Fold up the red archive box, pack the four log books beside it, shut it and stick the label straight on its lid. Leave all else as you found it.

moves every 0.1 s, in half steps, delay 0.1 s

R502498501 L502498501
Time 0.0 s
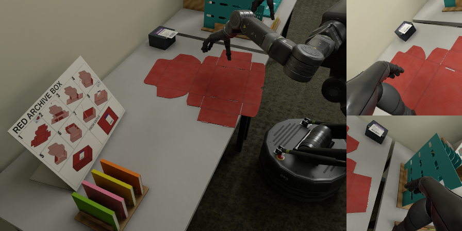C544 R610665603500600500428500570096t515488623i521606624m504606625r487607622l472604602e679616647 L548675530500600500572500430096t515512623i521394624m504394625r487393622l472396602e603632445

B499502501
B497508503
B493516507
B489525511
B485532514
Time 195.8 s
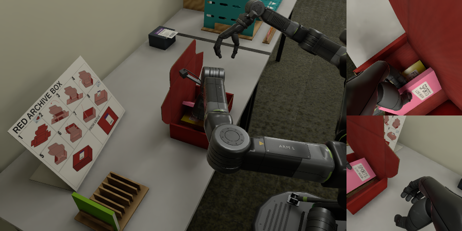C544 R556675526497591458400500508039t515520624i521574625m504574625r487575622l472577610e651666535 L526694460516570570540431560007t516466624i521444625m504445625r487445621l472443609e535640364

hold
L499502497495500502500t499485495i500507497m500506497l500501500
L500506496491500505500t499495498i500502499m500502499
L500508496489500506500t500501500i500499500m500499500r500499500l500499500
L500508496487500505500t500501500i500499500m500499500r500498500l500498500
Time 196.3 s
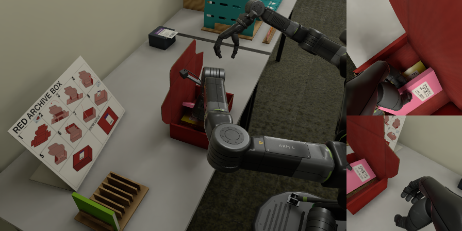C544 R556675526497591458400500508039t515520624i521574625m504574625r487575622l472577610e651666535 L526695460515572568541433562008t516467624i521443625m504445625r487445621l472444609e535640365

L501508498487500505500t500502500i500499500m500498500r500498500l500497500
L503508499487500505500t500502500i500498500m500498500r500497500l500497500
L502508496489500506500t500505500i500495500m500493500r500493500l500493500
L500508494489500506500t499509500i500488500m500488500r500491500l500490500
L499510491489500506500t499513500i500482499m500487500r500486501l500485500
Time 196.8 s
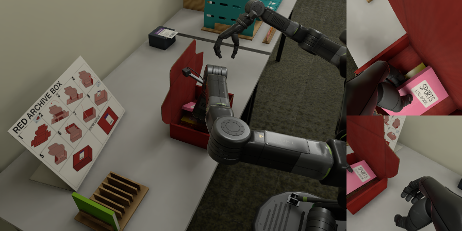C544 R556675526497591458400500508039t515520624i521574625m504574625r487575622l472577610e651666535 L525698459512579560544442569016t516470625i521438625m504440625r487441621l473439609e536639370

L499510491487500505500t499513500i499479498m500486500r500483501l500487500
L499510491487500505500t500508500i500490500m500490500r500488500l500488500
L497510490489500506500i500499501m500493500r500494500
L498506488489500506500i500504501r500498500
L497502486487498505500i500503500m500499499
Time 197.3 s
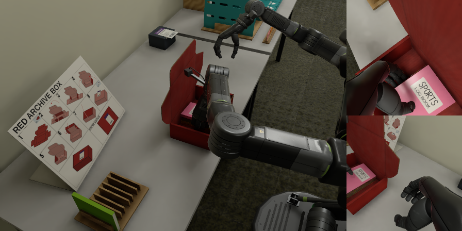C544 R556675526497591458400500508039t515520624i521574625m504574625r487575622l472577610e651666535 L525701457508586551546452574051t515485625i521417625m504420626r487421621l473419610e537639374

L495500485487498505500m500500499
L495498485490500504500m500501500
L496480488492500503500e505480504
L499458487
L503438486
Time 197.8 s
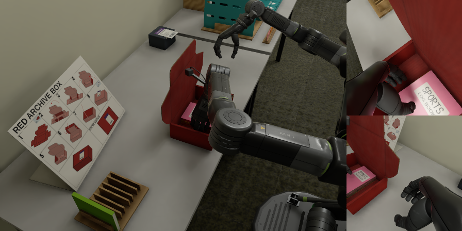C544 R556675526497591458400500508039t515520624i521574625m504574625r487575622l472577610e651666535 L523701454504590543548461579050t515486625i521420625m504420625r487420622l473418609e538637376

L508430480
L501424470
L493428465
L492452473
hold
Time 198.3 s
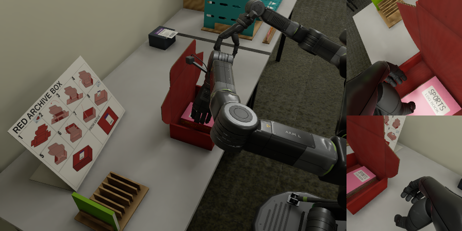C544 R556675526497591458400500508039t515520624i521574625m504574625r487575622l472577610e651666535 L523685449503591542548461579050t515486625i521420625m504421625r487420622l473418609e538628371

hold
hold
L501498498
L493496475t500494500i500505500m500506500r500506500l500504500e498496478
L476492436t500489500i500511500m500511500r500511500l500510500e495496439
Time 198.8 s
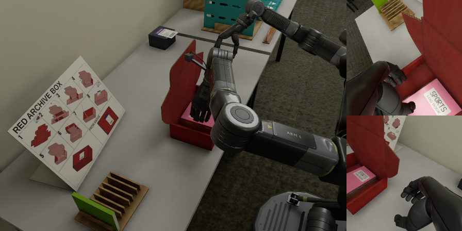C544 R556675526497591458400500508039t515520624i521574625m504574625r487575622l472577610e651666535 L523683448504591542548461579050t515486625i521420625m504421625r487420622l473418609e538628370

L463488400t500496500i500505500m500504500r500506500l500506500e494496409
L459488388t500494499i500503500m500501500r500505500l500506500e498498393
L459488388t500499500i500501500m500503500l500501500
L458490392t500496500i500504500m500505500r500503500l500504500
L454486392497500501500t500498500i500502500m500501500
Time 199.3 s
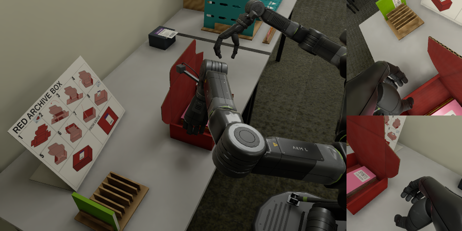C544 R556676525497591458400501508039t515520624i521574625m504574625r487575622l472577610e651667535 L515681427504590543548461579033t515476624i521429625m504429625r487431622l473427610e538627349

L450490395495500502500t501489498i500506499m500502499
L443490403490500504500t500499500i501500500m500501500e515502441
L431492411486498507500t500494499i500503500m500503500e512500461
L423490419482498508500t499504501i500499501m500501501e508496482
L416494425477496510500e500498500
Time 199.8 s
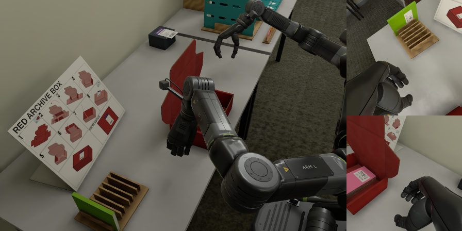C544 R556675525497591458400500508039t515520624i521574625m504574625r487575622l472577610e651666535 L501678402501593538549467581023t516470624i521433625m504433625r487432622l473430610e541628332

L414492430474496511500m500499500e498496510
L412490431473496513500e495496517
L413494432473496513500e493498523
L411492433473496513500
L410492435473498513500
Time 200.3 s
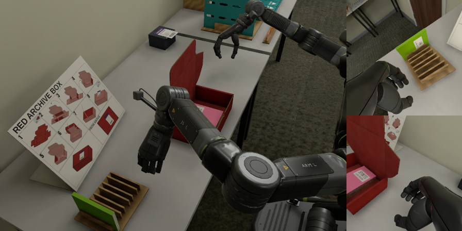C544 R556675525497591458400500508039t515520624i521574625m504574625r487575622l472577610e651666535 L479678384493598517548488587026t515473625i521433626m504432625r487432622l473430610e541628333

L410494435473498513500
L413496434475496513500
L411494433475496513500e487508547
L409494432473496513500
L410492435473498513500
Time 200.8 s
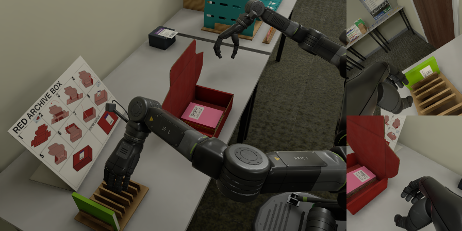C544 R556675525497591458400500508039t515520624i521574625m504574625r487575622l472577610e651666535 L457677367484599496545511588026t515474625i521433626m504432625r487432622l473430610e538630341

L430496450478498511500
L461496473488500508500
hold
hold
L504498500
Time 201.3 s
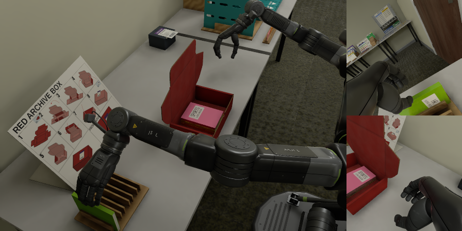C544 R556675525497591458400501508039t515520624i521574625m504574625r487575622l472577610e651666535 L442676356478596482543526586026t515474625i521433626m504432625r487432622l473430610e536634351

hold
hold
hold
hold
hold
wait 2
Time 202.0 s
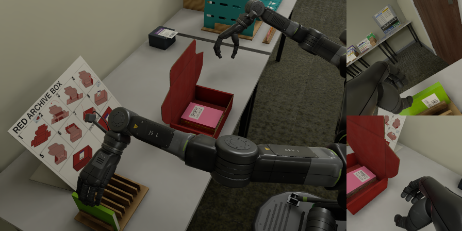C544 R556675525497591458400500508039t515520624i521574625m504574625r487575622l472577610e651666535 L443676356478596482543527586026t515474625i521433626m504432625r487432622l473430610e536634350

L501524498
L500548496
L499560493
L500550496
L501544498
L503538499
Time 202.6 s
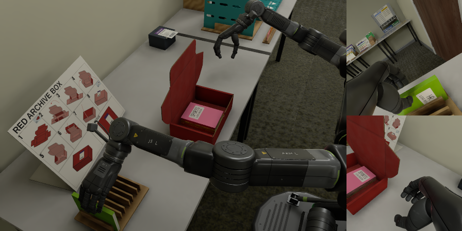C544 R556675525497591458400501508039t515520624i521574625m504574625r487575622l472577610e651666535 L442686355478596482543527586026t515474625i521433626m504432625r487432622l473430610e535639350

L503522499
L503508499
hold
hold
Lt500494500i500506500m500505500r500505500l500505500
L503498499
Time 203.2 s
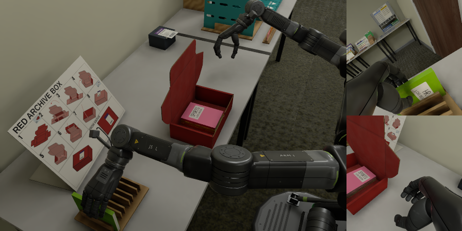C544 R556675525497591458400500508039t515520624i521574625m504574625r487575622l472577610e651666535 L442691355478596482543527586026t515473625i521433626m504433625r487432622l473430610e535642350

Lt500494500i500507500m500506500r500505500l500506500
Lt500495500i500507500m500506500r500505500l500506500
Lt500495500i500507500m500506500r500505500l500506500
Lt500497500i500504500m500506500r500505500l500506500
Lt500497499i500504498m500501499r500507500l500501499
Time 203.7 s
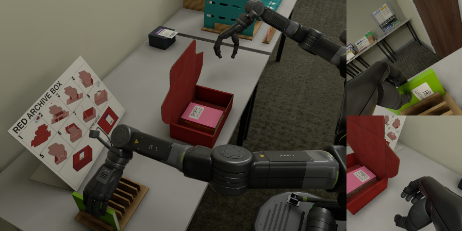C544 R556675525497591458400500508039t515520624i521574625m504574625r487575622l472577610e651666535 L442691355478596482543527586010t515466625i521442627m504442626r487441622l472440610e535642350

Lt501489496i500507497m500501498r500507500l500502499
Lt502481493i499510496m500503498r501503499
Lt502477491i499512496m500505498r501505498l500501500
Lt502478492
Ll501501500
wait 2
L503468499m501504498e505482504
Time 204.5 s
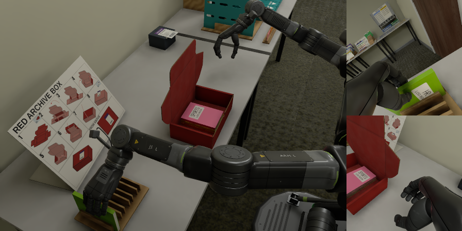C544 R556675525497591458400500508039t515520624i521574625m504574625r487575622l472577610e651666535 L442691355478596482544526586007t515465624i521443626m504443625r487444623l473441609e535642350

L503438499e507468505
L504402502
L509392504
L532398517508500497500
L558420533516500493500
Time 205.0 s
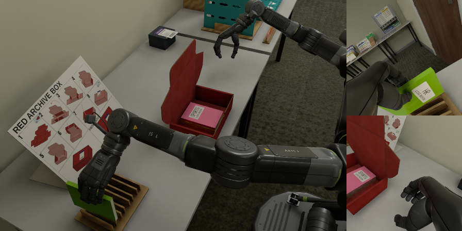C544 R556675525497591458400500508039t515520624i521574625m504574625r487575622l472577610e651666535 L443674356478596482543526586007t516465624i521443626m505443625r487445622l473442609e536634350

Re498500499 L582458547523502490500m500503499r501504498l500501500e520458446
L596490555529502488500e520470441
L603510560529502486500
L604512562530500484500
L604514562530502484500
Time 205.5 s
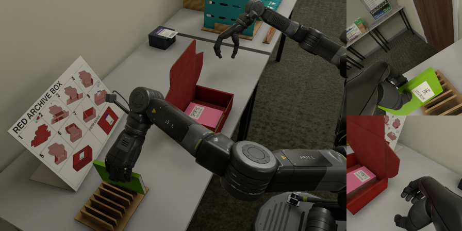C544 R556675525497591458400500508039t515520624i521574625m504574625r487575622l472577610e651666535 L464668369485599503546504589007t516465625i521443626m504444625r488446622l473443609e540625337

L604512562532502485500
L605514560532502485500e512508461
L604514562530500484500e510506470
L603514564530502484500e507506477
L600512567530502484500e506508481
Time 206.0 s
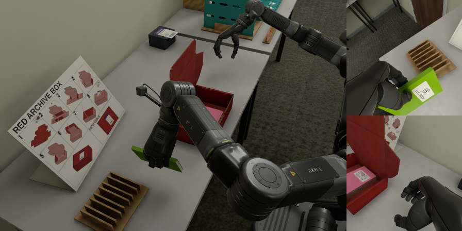C544 R556675525497591458400500508039t515520624i521574625m504574625r487575622l472577610e651666535 L489671386497596528546477586007t516465625i521443626m504444625r488446622l473443609e543626327

L593512573529502486500t500479492m500502500l500501500
L586512585527500487500
L574508598524502488500
L562506606522502488500e482498549
L556504610522502489500e481494561
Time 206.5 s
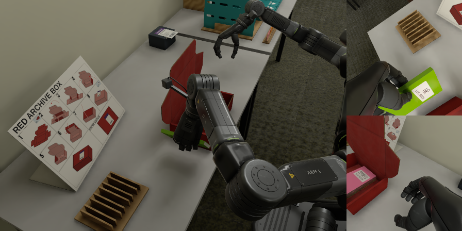C544 R556675525497591458400500508039t515520624i521574625m504574625r487575622l472577610e651666535 L510674407506588548544455577007t516465625i521443626m504444625r488446622l473444609e543628328

L553502608521500491500e482496564
L553504608519500491500e483502567
L550502609519502491500e485502574
L546500610518502492500e488502577
L539502611516502493500e491502585
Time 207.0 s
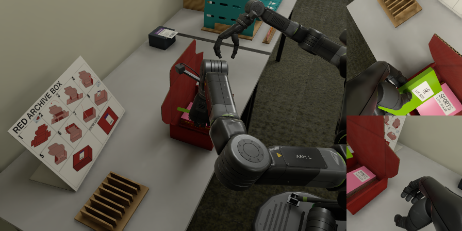C544 R556675526497591458400500508039t515520624i521574625m504574625r487575622l472577610e651666535 L522675435513578561541440569007t516465625i521443626m504444625r488446622l473444609e538627344

L524504616510500496500
L510506612
L502502574
L500498530t499479492m500502499l499501500
hold
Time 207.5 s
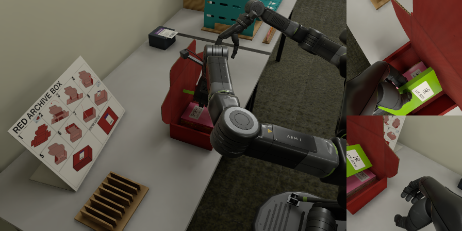C544 R556676526497591458400501508039t515520624i521574625m504574625r487575622l472577610e651666535 L526676459515575565539435565007t516465625i521443626m504444625r488446622l473444609e538628366

hold
L500498494502500501500
hold
hold
L497520501504500502500
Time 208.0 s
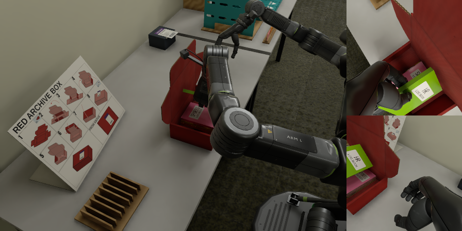C544 R556675526497591458400500508039t515520624i521574625m504574625r487575622l472577610e651666535 L526676459515574565539435565007t516465625i521443626m504444625r488446622l472445609e538628366

L496544505506500502500
L498562506
L502560505
L504546502e497518503
L503532499
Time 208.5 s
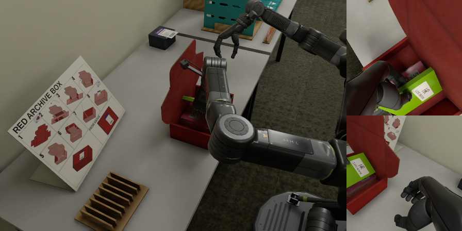C544 R556675526497591458400500508039t515520624i521574625m504574625r487575622l472577610e651666535 L526688460514573567540434564007t516465625i521443626m504444625r488446622l472445609e536634367

L502514496
hold
hold
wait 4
L500496496
hold
